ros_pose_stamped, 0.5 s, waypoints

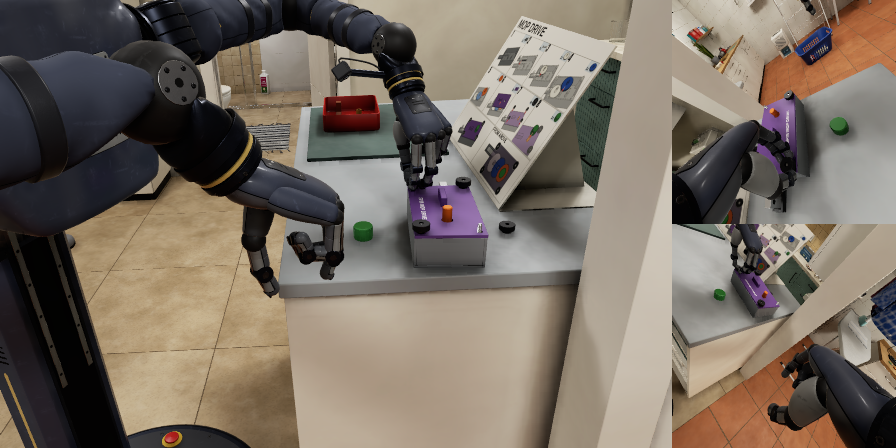R 451 -107 1006, 0 0 -100, 69 72 0, 27, tips 15 17 124, 15 75 125, 6 43 74, -10 41 66, -21 39 59. L 468 299 949, 1 1 -100, -66 75 0, 15, tips 16 -31 124, 24 -61 125, 6 -61 125, -10 -42 56, -22 -41 51. Base. Camera 656 -509 1286, -34 83 -45, 93 36 -4
right_pose: {position: {x: 0.4513, y: -0.1069, z: 1.0057}, orientation: {x: 0.374, y: 0.928, z: 0.000, w: 0.001}}
right_gripper: {position: 0.0268}
right_thumb: {thumb_x: 0.0153, thumb_y: 0.0175, thumb_z: 0.1244}
right_index: {index_x: 0.0152, index_y: 0.0754, index_z: 0.1252}
right_middle: {middle_x: 0.0065, middle_y: 0.0431, middle_z: 0.0737}
right_ring: {ring_x: -0.0098, ring_y: 0.0406, ring_z: 0.0656}
right_little: {little_x: -0.0215, little_y: 0.0393, little_z: 0.0595}
left_pose: {position: {x: 0.4676, y: 0.2987, z: 0.9493}, orientation: {x: -0.351, y: 0.936, z: 0.003, w: 0.005}}
left_gripper: {position: 0.0151}
left_thumb: {thumb_x: 0.0155, thumb_y: -0.0309, thumb_z: 0.1240}
left_index: {index_x: 0.0240, index_y: -0.0606, index_z: 0.1253}
left_middle: {middle_x: 0.0064, middle_y: -0.0615, middle_z: 0.1251}
left_ring: {ring_x: -0.0096, ring_y: -0.0416, ring_z: 0.0563}
left_little: {little_x: -0.0217, little_y: -0.0415, little_z: 0.0510}
base: {forward: 0.0000, left: 0.0000, turn_left: 0.000}

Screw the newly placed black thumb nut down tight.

right_pose: {position: {x: 0.4515, y: -0.1067, z: 1.0059}, orientation: {x: 0.373, y: 0.928, z: 0.000, w: 0.001}}
right_gripper: {position: 0.0266}
right_thumb: {thumb_x: 0.0152, thumb_y: 0.0176, thumb_z: 0.1244}
right_index: {index_x: 0.0152, index_y: 0.0752, index_z: 0.1252}
right_middle: {middle_x: 0.0065, middle_y: 0.0434, middle_z: 0.0735}
right_little: {little_x: -0.0211, little_y: 0.0385, little_z: 0.0589}
left_pose: {position: {x: 0.4690, y: 0.2980, z: 0.9492}, orientation: {x: 0.116, y: 0.993, z: 0.001, w: 0.002}}
left_gripper: {position: 0.0003}
left_thumb: {thumb_x: 0.0150, thumb_y: -0.0489, thumb_z: 0.1180}
left_index: {index_x: 0.0225, index_y: -0.0509, index_z: 0.1222}
left_middle: {middle_x: 0.0060, middle_y: -0.0522, middle_z: 0.1210}
left_ring: {ring_x: -0.0106, ring_y: -0.0436, ring_z: 0.0553}
left_little: {little_x: -0.0214, little_y: -0.0417, little_z: 0.0508}
base: {forward: 0.0000, left: -0.0001, turn_left: 0.000}
